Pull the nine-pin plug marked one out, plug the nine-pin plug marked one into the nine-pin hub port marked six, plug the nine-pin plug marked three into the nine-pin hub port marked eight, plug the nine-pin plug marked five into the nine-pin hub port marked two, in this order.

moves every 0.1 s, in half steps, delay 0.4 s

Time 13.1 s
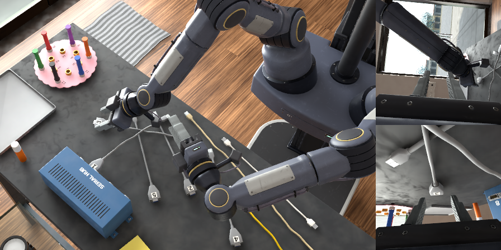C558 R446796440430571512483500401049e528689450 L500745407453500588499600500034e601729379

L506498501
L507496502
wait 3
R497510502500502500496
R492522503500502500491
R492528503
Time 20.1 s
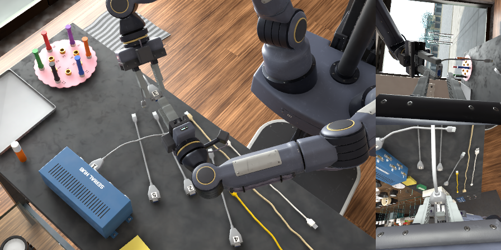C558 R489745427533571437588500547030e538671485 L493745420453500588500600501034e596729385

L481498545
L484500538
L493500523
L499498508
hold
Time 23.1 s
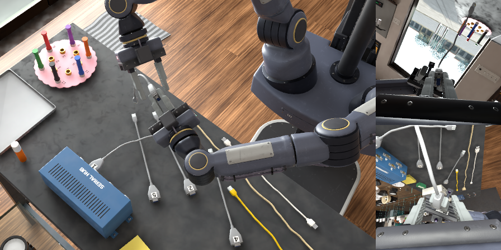C558 R489745427535568435588500547052e537672485 L489745428452500588417531455014e593732387

R503500500497500500500 L506498501448500597500
R503500500497500500500 L504498502448500597500
R503500500497500500492 L504498502456500587500e498504501
L503498500468502560500
L504496502481502537500
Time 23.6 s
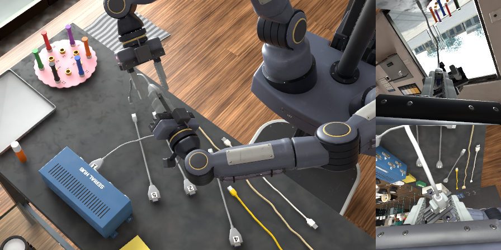C558 R489745427535566434588500547052e537672485 L488745428453501588426446460014e594735386

R504498502499500498500 L505498504486500528500e504530489
L505498504486500528500e505560484
R503498500 L504496499486500528500e502578489
Re498500491 L503496500486500528500e495582504
L502498499487498523500e493568510
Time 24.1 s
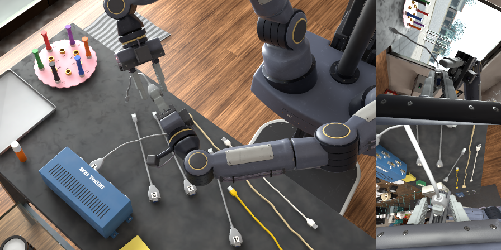C558 R489746427536565433588500547044e536672484 L489745428453500588477403488014e594736386

L502498496493498513500
hold
hold
R501498502498502501460
R503498500498502501460
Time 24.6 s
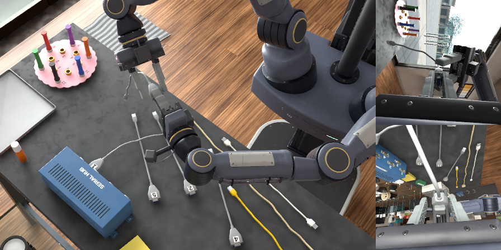C558 R489746427536564433588500547044e536672484 L488745428453500588499400500014e594753384

R504498502500500500460
R504498502500498500460
hold
hold
hold
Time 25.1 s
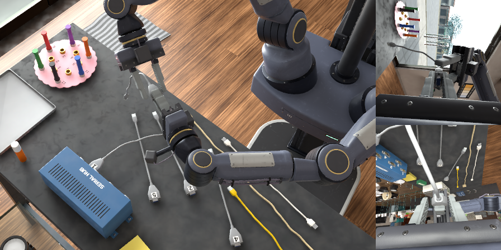C558 R489746427536564432588500547033e536672484 L488745428452500588500400500014e594754385

hold
hold
hold
L507498502500502500514
hold
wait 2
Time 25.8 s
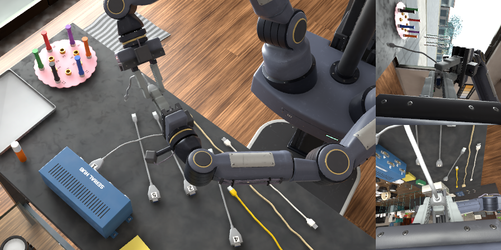C558 R489746427536564432588500547030e536672484 L488745428452500588500400500014e594754385

hold
hold
L505498496
L512498483
R499498498500504500500 L523498465500500500503
R485502494500510500500 L535498443
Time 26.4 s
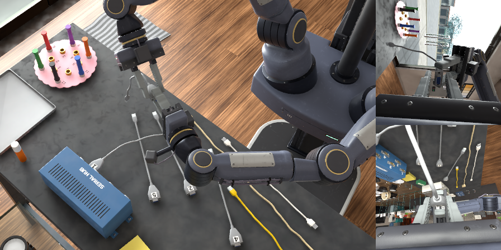C558 R489746427536564432588500547030e536672484 L489745428453500588499400500028e594754384

R467508490500518500500 L539496432501500502505
R446516486500528500500 L541498428
R432520484500536500500 L537498439
R425522484501540502500 L529498453
R425524484501540502500 L521496471
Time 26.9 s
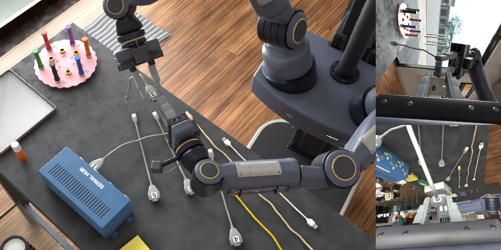C558 R487746426533564431590500543030e536673483 L493745419453500588499400500028e597754381

R428530485500540500500 L512498489
R429538486498540501500 L506498498
R432546487500540503500e479522466
R437554487501540502500
R445562487500540500500
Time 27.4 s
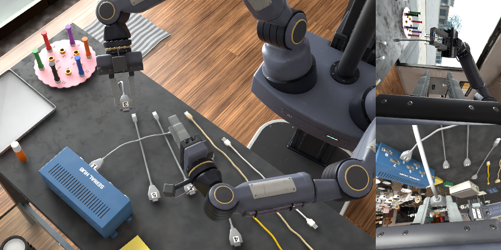C558 R468752422510564424599500513030e531676479 L500745407453500588500400500033e603754375

R452570489500540500500
R458578492501540502500
R462582494501540502500
R467586493500540500500e472538463
R472586493500540500500e472542461
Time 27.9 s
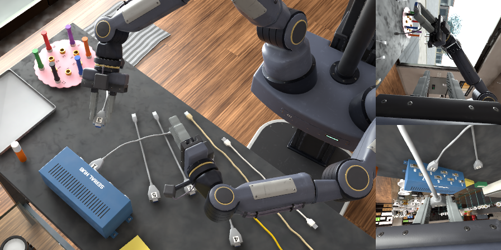C558 R451766418484564425598500479030e525682471 L500745407453500588500400500033e603754374

R477586493501538502500
R480576493501532502500
R479552486500522500500
R483526481500512500500
R493508488
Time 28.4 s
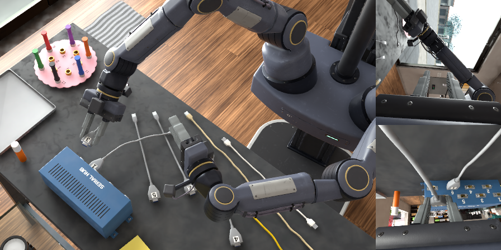C558 R442786416461564434586499449030e518690463 L500745407453500588500400500033e603754374

hold
hold
R503496500
hold
R502498499501502502500
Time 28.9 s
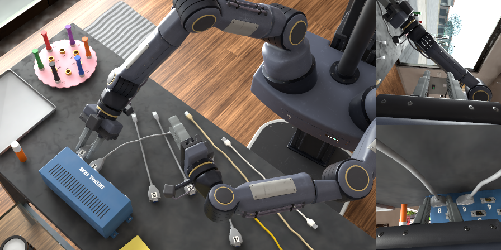C558 R437798413450565442576500435030e514698456 L500745407453500588500400500033e603754374

R500498497
R498498494501502502500
R497498492
hold
hold
R498498494
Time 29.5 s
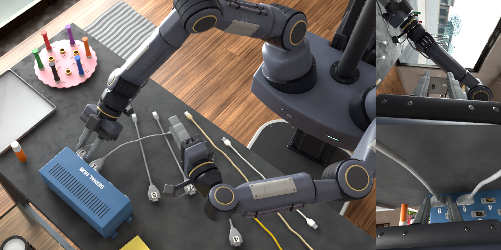C558 R437798413450565443575501434030e514698456 L500745407453500588500400500033e603754374

R494498492
R492498489
R489498486
R488498484
R487498483
hold
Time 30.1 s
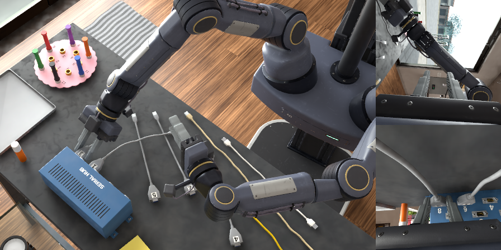C558 R436798412449565443575501434030e514699455 L500745407453500588500400500033e603754375

hold
hold
R498496494
R504496502500500500500
R505496504
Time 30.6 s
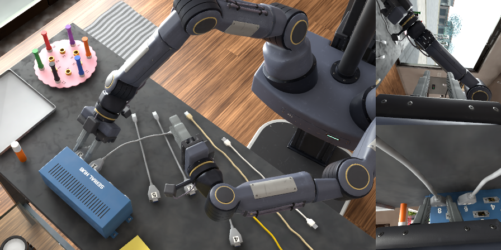C558 R435798411450565443575501434030e514700455 L500745407453500588500400500033e603754375

hold
R506496501
hold
L504498502
hold
hold
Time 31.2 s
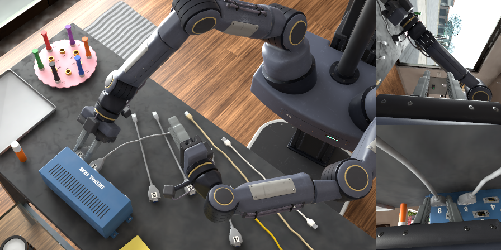C558 R435798411450566444575501434030e514699455 L500745406453500588500400500033e603754374

R505496504500500500513
hold
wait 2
R503498500
hold
L504498502
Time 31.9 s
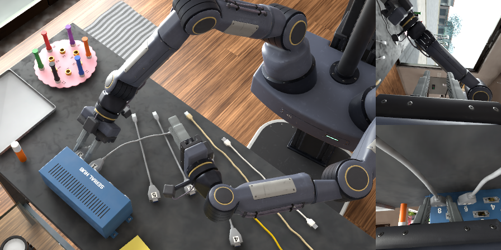C558 R435798411450566444575501434030e514699455 L500745407453500588500400500033e603754374

hold
hold
R509478506 L515498486498496501500
R518460507500496500500 L531498471500490500500e546520465
R536448495501484502500 L550498450500482500500e574530446
